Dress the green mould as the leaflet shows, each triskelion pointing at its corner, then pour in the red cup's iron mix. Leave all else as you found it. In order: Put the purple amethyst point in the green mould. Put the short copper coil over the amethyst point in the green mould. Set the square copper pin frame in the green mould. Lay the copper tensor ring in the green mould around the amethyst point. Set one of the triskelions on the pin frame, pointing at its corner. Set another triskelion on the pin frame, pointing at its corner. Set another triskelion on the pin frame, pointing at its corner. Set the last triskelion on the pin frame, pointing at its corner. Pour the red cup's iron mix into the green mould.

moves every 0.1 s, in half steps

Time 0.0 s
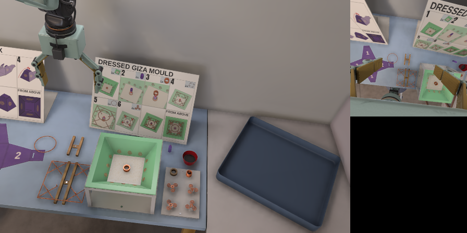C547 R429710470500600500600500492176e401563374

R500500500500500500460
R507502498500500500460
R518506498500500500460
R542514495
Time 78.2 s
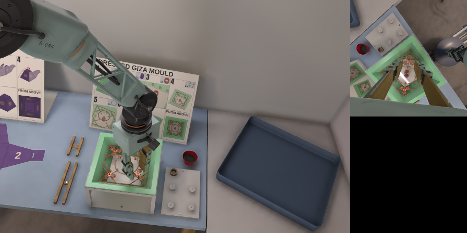C547 R492743409501600500425501434043e439566357

hold
hold
hold
hold
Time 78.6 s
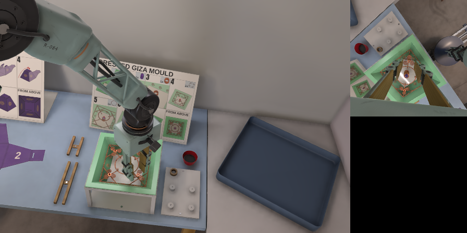C547 R493744409500600500425500434043e440567357

hold
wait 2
R503502500
R503504500
R503506500500502500500
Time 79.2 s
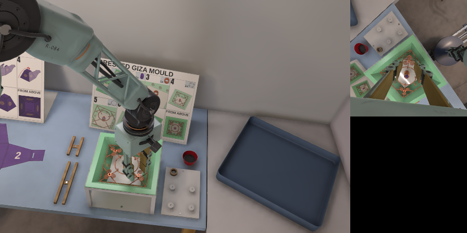C547 R493744409500600500425500434043e441567357

R501506501
R501508501
R500510500
R500510500
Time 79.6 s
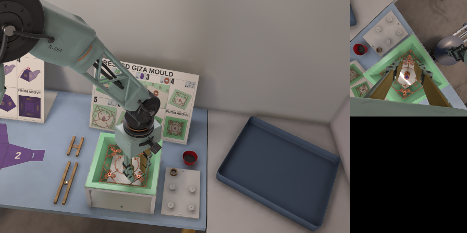C547 R493746409500600500424500435043e441568358

R500510500
R500510500
hold
R499502499
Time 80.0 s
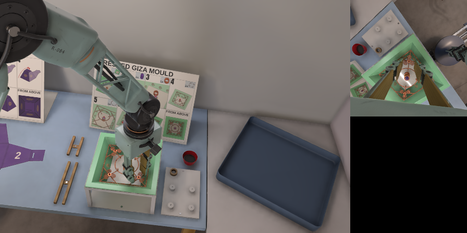C547 R493747409500600500424500435043e442569359

hold
hold
hold
R500500500500500500507
hold
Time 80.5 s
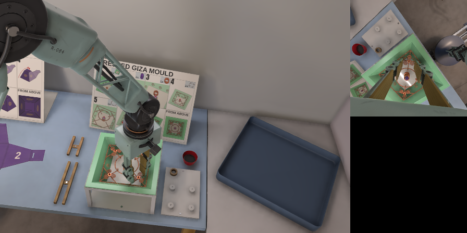C547 R493747409500600500424500435047e442569359

hold
hold
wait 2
R501488501
R504474504500498503526
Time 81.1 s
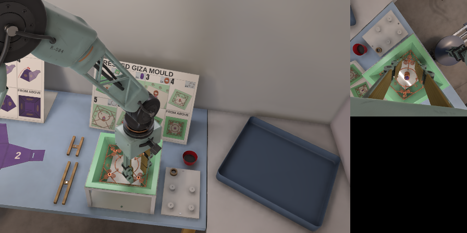C547 R493746409500600500424500435050e442568359

R516456512505494510500
R535450524509490517500
R560464538514488523500
R579486553517486526500
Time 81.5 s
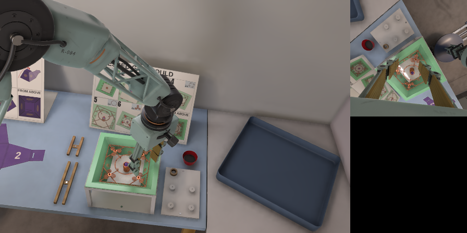C547 R500737414490599505429496430077e446569356

R591502561518484527500
R590502562518484527500
R589504559521486527500
R588512558521486527500
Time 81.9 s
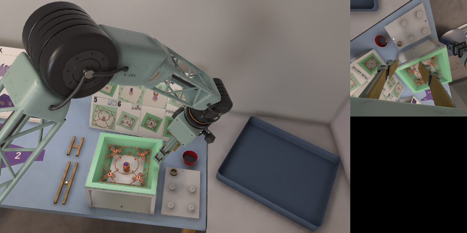C547 R520737428467593514440491421076e468585361

R582522555523486526500
R575534551522488523500
R566544543524490521500
R559550539524492521500
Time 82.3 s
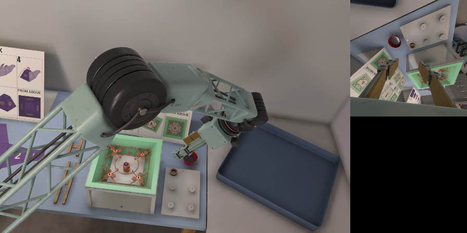C547 R535744438450584521450492414076e490609366

R553558537522492520500
R548560533521492519500
R544562532521492519500
R540560528519494517500
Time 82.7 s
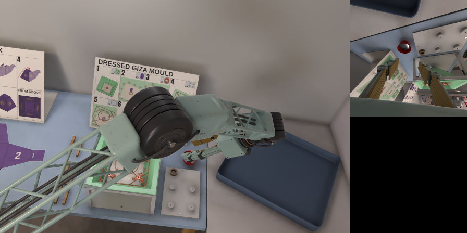C547 R545756444437573527457496410076e506635370

R535560524516496515500
R523548516513498509500
R510534509509500505500
R503520503
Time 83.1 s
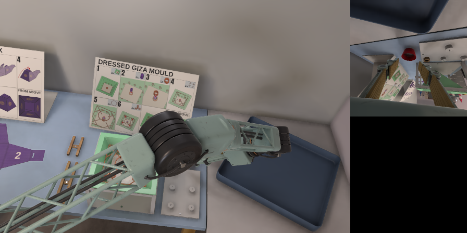C547 R549764447432567529460499409076e514655371

hold
hold
hold
hold
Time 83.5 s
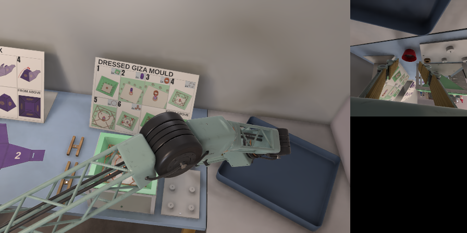C547 R549765447432567530459500409076e514656371

R496510502
R494522503
R490532505
R489534506
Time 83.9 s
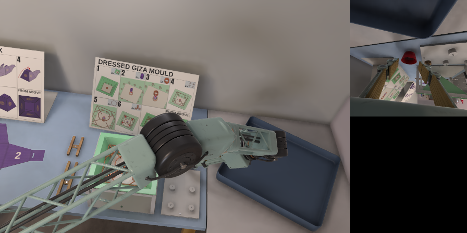C547 R548769448432567530459500409077e514657372

R488530505
R492522503
R496510502
hold
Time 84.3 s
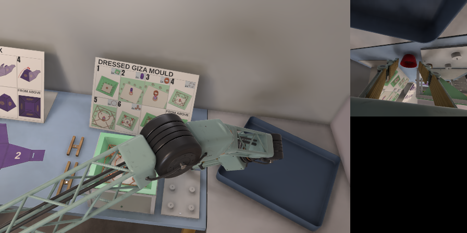C547 R546774449432567530459500409076e514659373

hold
R500500500500500500478
hold
hold
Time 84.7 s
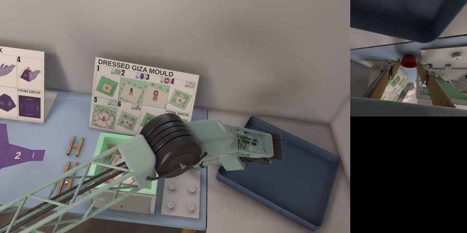C547 R546774449432567530459500409064e514659373

hold
hold
hold
hold
hold
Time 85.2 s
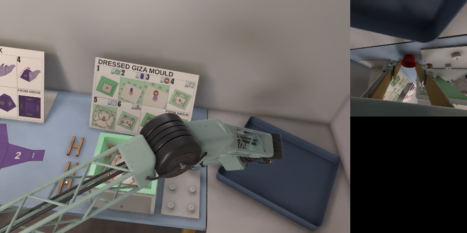C547 R546773449432567530459500409055e514659373

R500490500
R500480500
R499468499
R494464495
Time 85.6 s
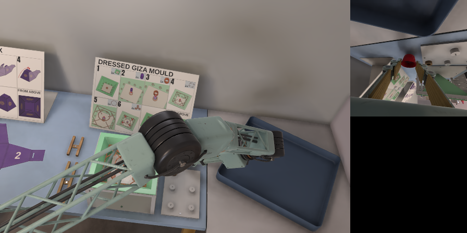C547 R546769449432567531459500409055e514656372

R482450487
R469432477
R459416471
R452406467
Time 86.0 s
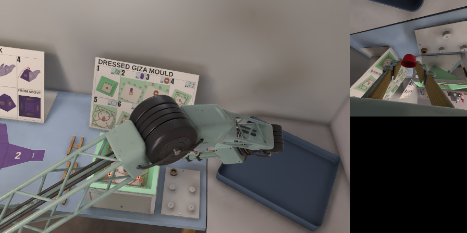C547 R539755444433567532458500409055e509640369

R447400463
R446402462
R438414455
R428428448
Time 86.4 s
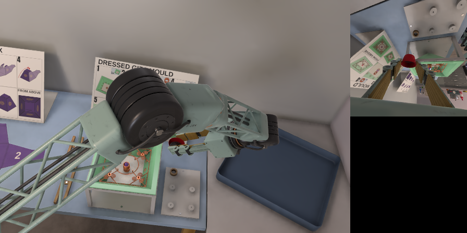C547 R527736435433567532458501409055e498617362

R416448441
R412468437
R407486435
R409496437
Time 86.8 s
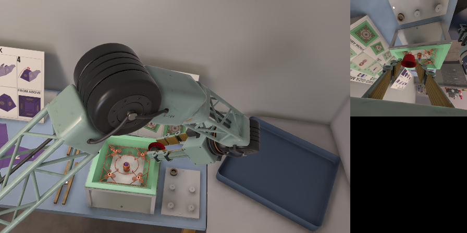C547 R508730422433567532457501410055e487598354

R421506445
R438514455
R465520473
R485522489
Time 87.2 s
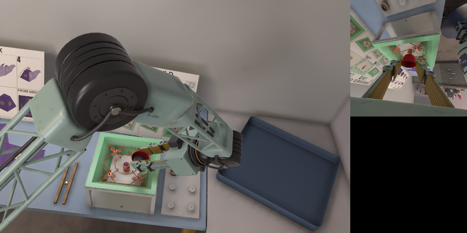C547 R497733414433567532458501409055e482591350

R499516499
hold
hold
hold
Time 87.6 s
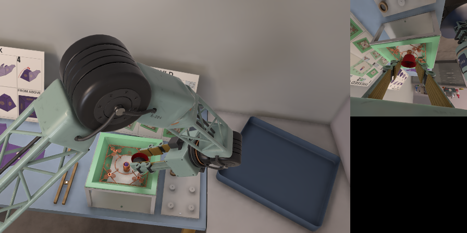C547 R497735414432567531459500409055e483592351

R499500501495500493500
R499498501492500485500
R496494502490500475500
R499494501486500468500
